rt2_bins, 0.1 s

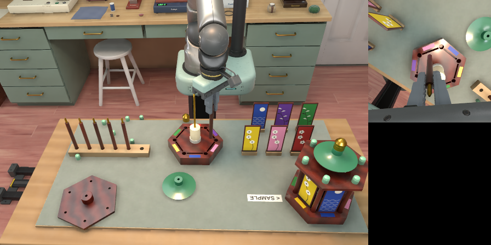R 455 30 206, 0 -1 -100, 69 -72 1, 11. Camera 1188 8 820, -74 -6 -67, -5 100 -4

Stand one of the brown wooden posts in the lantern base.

0 124 134 123 128 129 129 255
